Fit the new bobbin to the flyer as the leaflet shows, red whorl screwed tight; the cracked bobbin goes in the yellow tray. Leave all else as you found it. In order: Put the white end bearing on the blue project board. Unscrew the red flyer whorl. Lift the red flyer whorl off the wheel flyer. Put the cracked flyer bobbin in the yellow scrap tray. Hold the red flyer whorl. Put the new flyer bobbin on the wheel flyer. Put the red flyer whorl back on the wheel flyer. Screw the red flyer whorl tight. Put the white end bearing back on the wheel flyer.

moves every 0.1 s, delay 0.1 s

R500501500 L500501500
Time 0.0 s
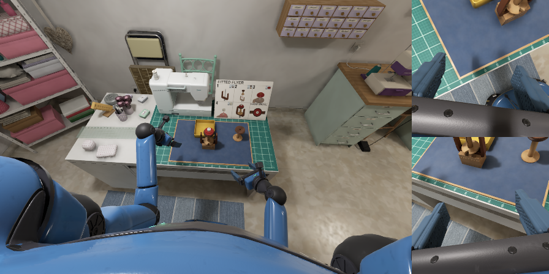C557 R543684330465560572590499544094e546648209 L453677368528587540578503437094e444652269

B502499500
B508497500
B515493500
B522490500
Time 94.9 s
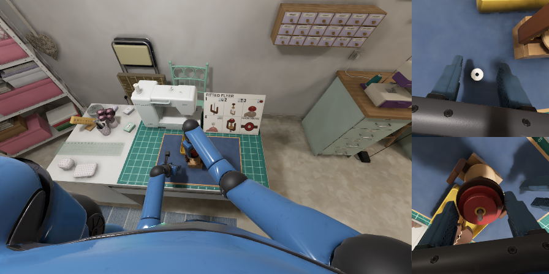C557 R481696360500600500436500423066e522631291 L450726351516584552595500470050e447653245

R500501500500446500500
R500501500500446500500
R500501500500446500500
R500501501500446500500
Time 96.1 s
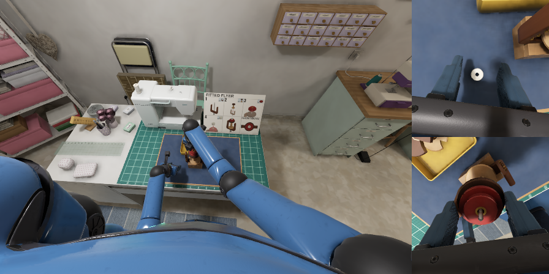C557 R481696360499600500587501451066e522630292 L450726351516584552595500470050e447653245

hold
R500501500500500500460
R500501500500500500490
R500501500500500500490
R500501500500500500490
hold
R500501500500513500500
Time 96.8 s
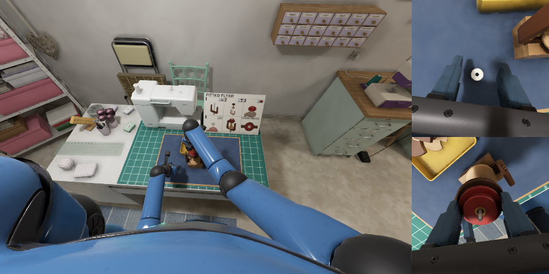C557 R481696360499600500587501451056e522630291 L450726351516584552595500470050e447653245

R500501500500535500500
R500501500500549500500
R500501500500554500500
R500501500500554500500
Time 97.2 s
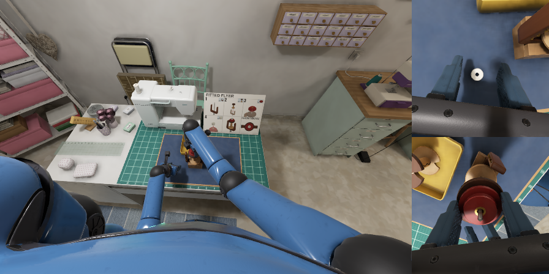C557 R481696360500600501548501412056e522631291 L450726351516584552595500470050e447653245

R500501500500554500500
R500501500500555500500
R500501500499554500500
R500501500500554500500
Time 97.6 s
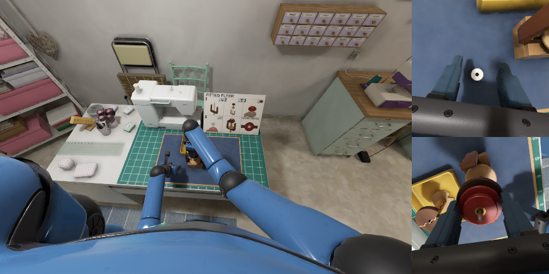C557 R481696360500600501467501406056e522631291 L450726351516584552595500470050e447653245

R500501500500555500500
R500501500500555500500
R500501500500554501500
R500501500500554501500
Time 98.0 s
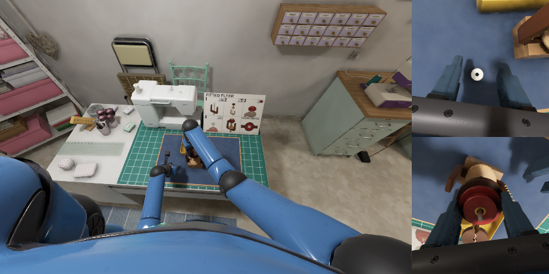C557 R481696360501600500408501461056e522630292 L450726351516584552595500470050e447653245

R500501500500554500500
R499501500500554500500
R499501500500554500500
R500501500500555500500
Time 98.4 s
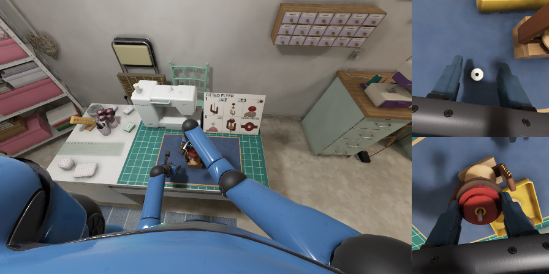C557 R481696360501600500409501542056e522630292 L450726351516584552595500470050e447653245

R500501500501555500500
R500501500501554500500
R500501500500554500500
R500501500500554500500
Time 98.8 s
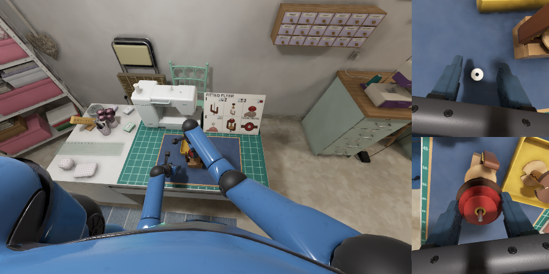C557 R481696360500600499471501596056e522630292 L450726351516584552595500470050e447653245

R500501500501554500500
R500501500501554500500
R500501500500554500500
R500501500500542500500
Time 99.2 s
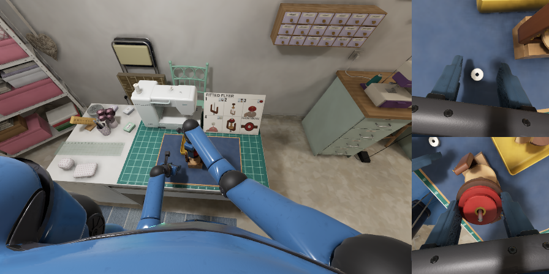C557 R481696360500600500551500586056e522630292 L450726351516584552595500470050e447653245

R500501500500520500500
hold
hold
hold
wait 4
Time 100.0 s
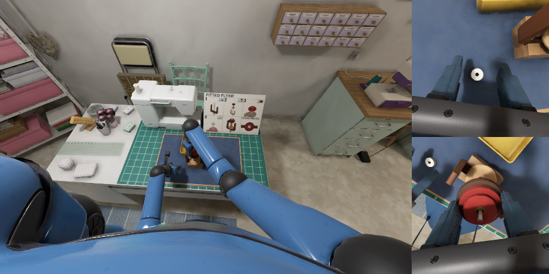C557 R481696360500600500573501568056e522630292 L450726351516584552595500470050e447653245

R500501500500500500510
hold
hold
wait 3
R500501500500488500500
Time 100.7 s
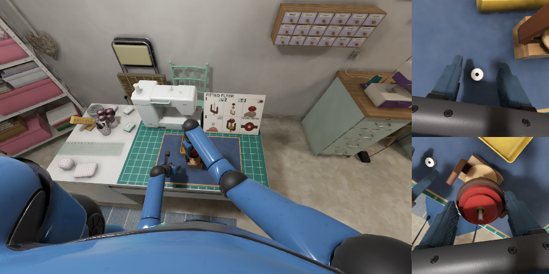C557 R481696360500600500573501568066e522630292 L450726351516584552595500470050e447653245

R500501500500468500500
R500501500500455500500
R500501500500451500500
R500501500500450500500
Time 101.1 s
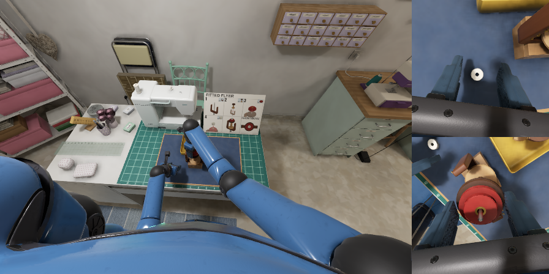C557 R481696360500600499539501592066e522630292 L450726351516584552595500470050e447653245

R500501500500450500500
R500501500500450500500
R500501500500450500500
R500501500500450500500
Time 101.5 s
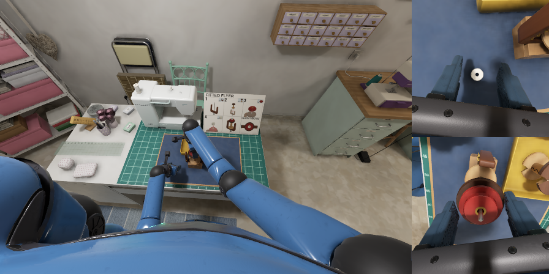C557 R481696360500600500464500593066e522630292 L450726351516584552595500470050e447653245

R500501500500449500500
R500501500500450500500
R500502500500450500500
R500502500500450500500
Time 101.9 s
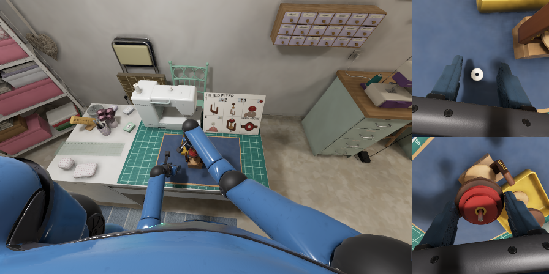C557 R481696360500600500409500541066e522630292 L450726351516584552595500470050e447653245

R500501500500450500500
R500500500500450500500
R500501500500450500500
R500501500500450500500
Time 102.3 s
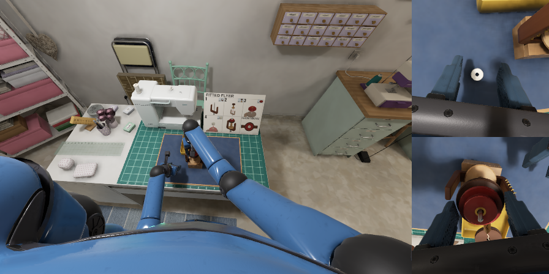C557 R481696360500600500406500466066e522631291 L450726351516584552595500470050e447653245

R500501500500450500500
R499501500500450500500
R499501500500450500500
R500501500500450500500
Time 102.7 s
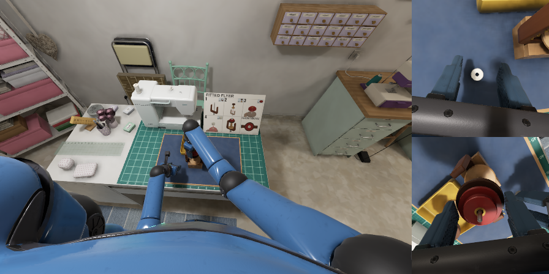C557 R481696360500600500456500410066e522631291 L450726351516584552595500470050e447653245

R500501500500450500500
R500501500500450500500
R500501500500450500500
R500501500500450500500
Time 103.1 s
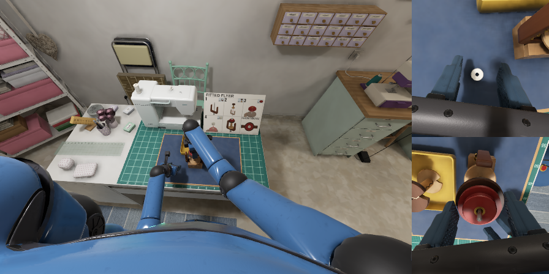C557 R481696360500600500532500405066e522631291 L450726351516584552595500470050e447653245

R500501500500450500500
R500501500500461500460
R500501500500481500460
R500501500500495500460
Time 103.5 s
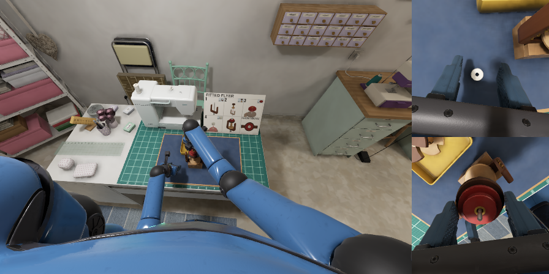C557 R481696360500600500586500448066e522630292 L450726351516584552595500470050e447653245

R500501500500499500460
R500501500500500500490
R500501500500500500490
R500501500500500500490
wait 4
R500501500501523500500 L500514500500500500484
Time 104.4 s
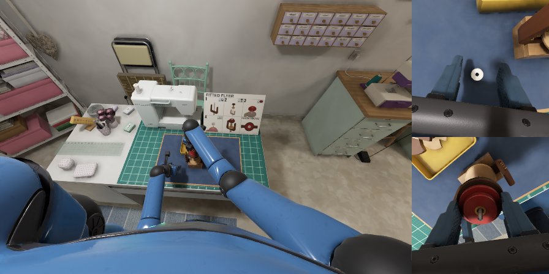C557 R481696360500600500588500453057e522630292 L450726351516584552595500470050e447653245

R500501500501545500500 L500527500
R500502500500552500500 L500527500
R500502501500552500500 L500522499
R500502500500552500500 L500513499500500500462
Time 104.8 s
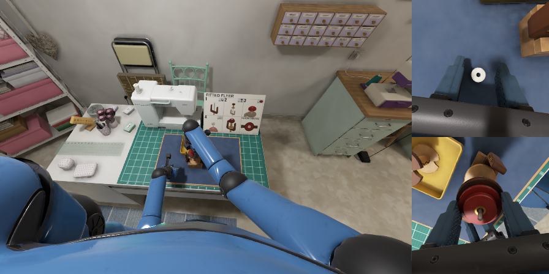C557 R481696360500600500551501414057e522631291 L450734351517584552595500470038e447653248

R500502500500553500500
R500502500500553500500 L500501500
R500501500500552500500
R500501500500552500500
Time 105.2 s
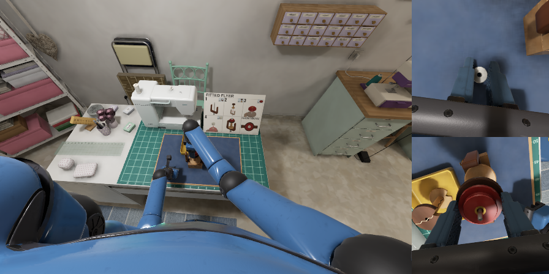C557 R481696360500600501473501404057e522631291 L450737351517584552595500470022e446653249

R500502500500553500500
R500502500500553500500
R500502500500552500500
R500502500500552500500
